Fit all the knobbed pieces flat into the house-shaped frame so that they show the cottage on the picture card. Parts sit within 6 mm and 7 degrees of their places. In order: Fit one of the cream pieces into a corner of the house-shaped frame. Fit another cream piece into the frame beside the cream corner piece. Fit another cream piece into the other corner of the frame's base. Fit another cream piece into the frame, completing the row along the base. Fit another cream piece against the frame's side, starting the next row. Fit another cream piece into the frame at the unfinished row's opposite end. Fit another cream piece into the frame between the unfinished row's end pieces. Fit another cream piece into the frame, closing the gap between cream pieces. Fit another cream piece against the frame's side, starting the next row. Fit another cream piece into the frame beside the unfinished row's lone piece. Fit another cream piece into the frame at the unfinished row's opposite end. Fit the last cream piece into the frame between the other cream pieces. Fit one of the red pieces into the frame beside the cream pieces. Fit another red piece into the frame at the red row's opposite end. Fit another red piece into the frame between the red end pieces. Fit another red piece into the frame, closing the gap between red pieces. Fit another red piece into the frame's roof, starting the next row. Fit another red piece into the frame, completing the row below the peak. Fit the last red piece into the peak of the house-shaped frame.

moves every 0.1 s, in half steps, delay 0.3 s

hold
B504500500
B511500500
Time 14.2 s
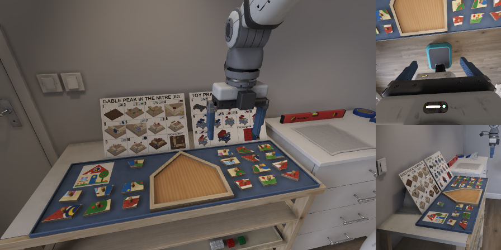C527 R527554344499600500598501518110e539459260

B518500500
B517500500
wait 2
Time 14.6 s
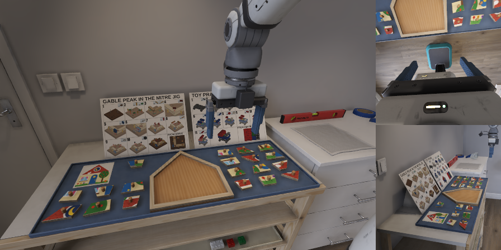C527 R527554347499600500598501518110e538459262

hold
hold
hold
hold
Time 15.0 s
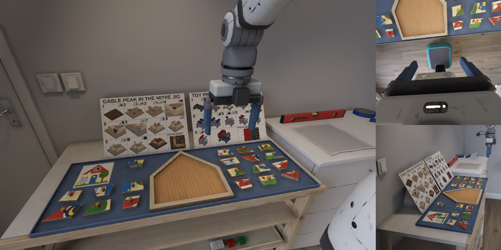C527 R526554350499600500598501518110e538459266

hold
hold
R512500508500500500460
R528500515500500500460
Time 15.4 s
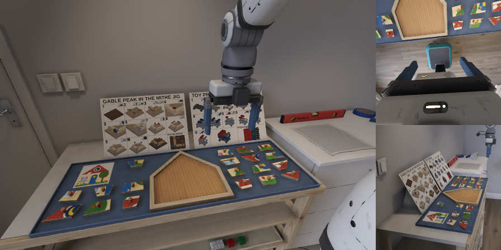C527 R526554350499600500598501518110e538459266

R553500530500500500460
R574500546
R592500558500500500460
R601502563499500498460
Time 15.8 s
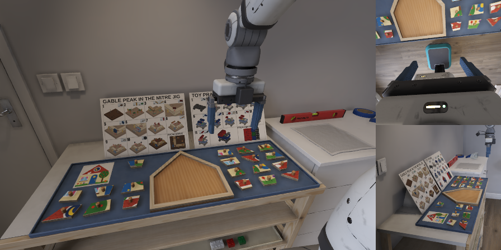C527 R530554352499600500598501518105e538459267

R605502563499500498460
R605506563501500497460
R602522560501500497466
R594544557
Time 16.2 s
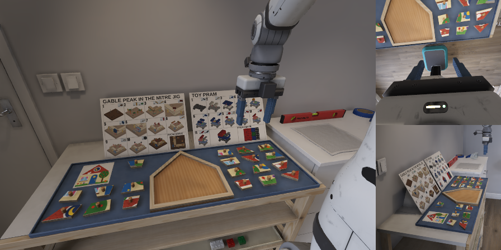C527 R548554363499600499598501518069e539459278

R580572548
R565592538
R548606528
R537614522
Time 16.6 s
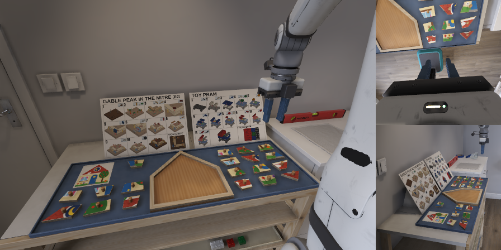C527 R569562376499600499598501518030e546464296

R526618517
R520620513
R514620507
R509620505
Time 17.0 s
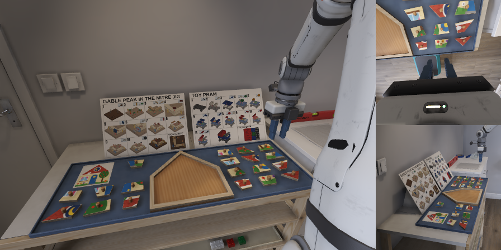C527 R577581381500600499598501518030e551469308

R505614502
R503602501
R500574500
R500544500
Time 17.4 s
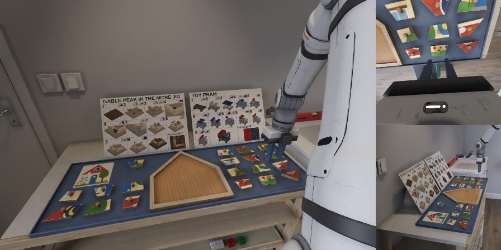C527 R580605383500600499598500518030e557478322

R500520500
hold
R500502500
hold
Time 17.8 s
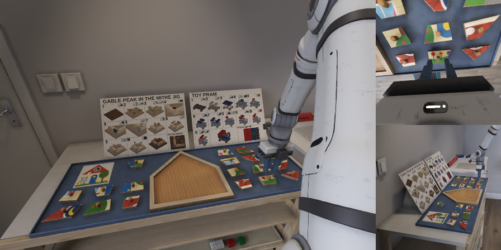C527 R580619383500600500598500517030e561486332

hold
R500502496
R500506494
R501514493501500502500
R500522496
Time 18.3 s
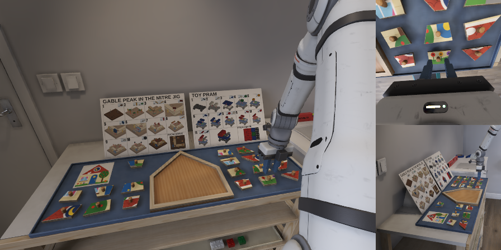C527 R580620383500600500598500518030e561486332

R500532496
R499536498500500500470
R500526500
R500512500
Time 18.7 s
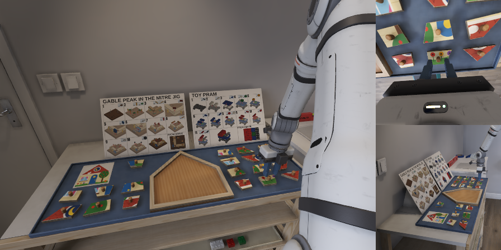C527 R580623382499600500598501517030e562488333

hold
hold
hold
hold
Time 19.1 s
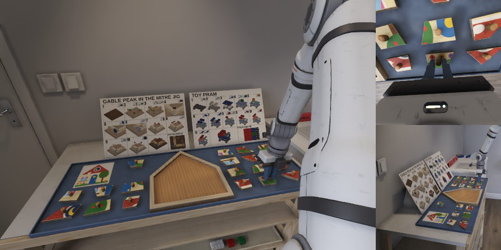C527 R580627382499600500598501517012e563491336

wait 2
R500488500
R498474501
R488448496
R471434492
R441440487
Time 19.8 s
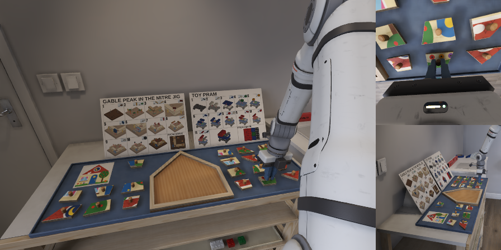C527 R580627382499600500598501517011e562490335

R412462479
R393482476
R388492474
R388498474500498500500
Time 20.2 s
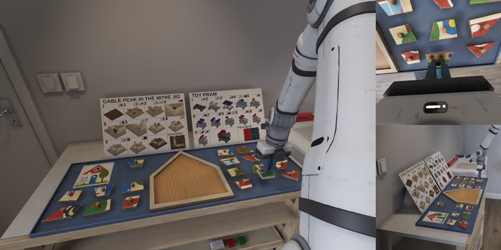C527 R575616380500600500598500517011e557483329

R388500474
R387500476
R388500474501500502500
R388500474
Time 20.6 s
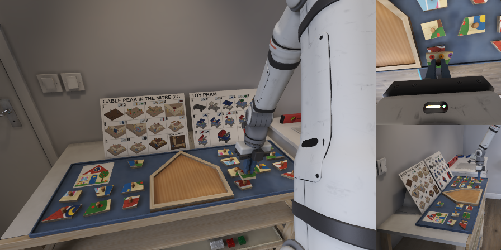C527 R553613375500600500598500518011e545478325

R388498474
R386500475
R387500476
R389500476
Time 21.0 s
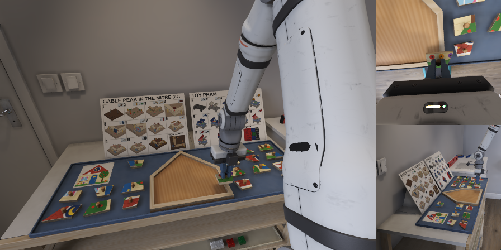C527 R528614370501600501598499518011e530476322

R389500476
R386500475499498503500
R389500476
R396502477
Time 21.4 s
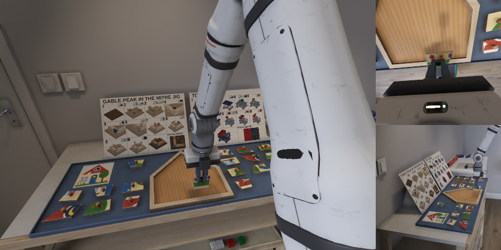C527 R508613366501600501598499518011e521476320

R408504481501500502500
R436508485
R462512492
R486516497
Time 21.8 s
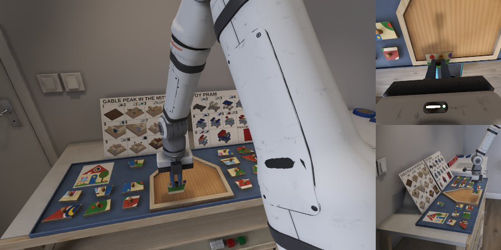C527 R486613361500600500598500519011e509477317

R496516500
R500510500
R500504500
hold
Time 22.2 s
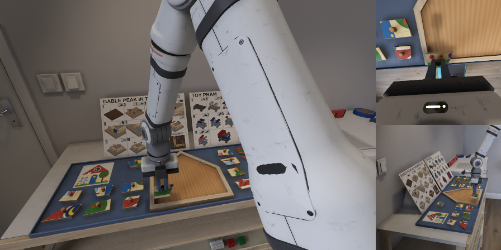C527 R477616359500600500598500519011e504479317

hold
hold
R500504504
R497510508
R497518508
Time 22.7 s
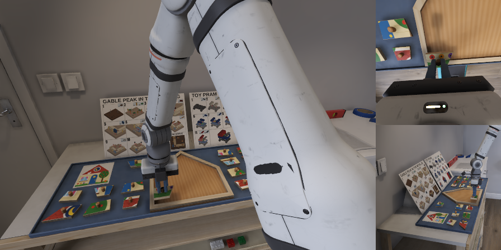C527 R476617359500600500598500519011e503480318

R500524504
R500526500
R500524500
R499520498
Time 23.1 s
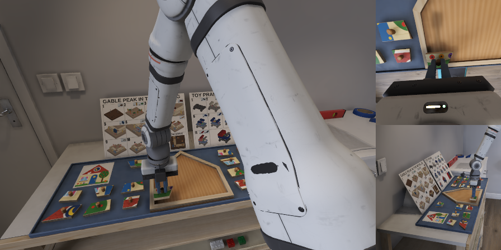C527 R476620360500600500598500519011e502482319

R499514498
R499510498
R499508498
R499506498
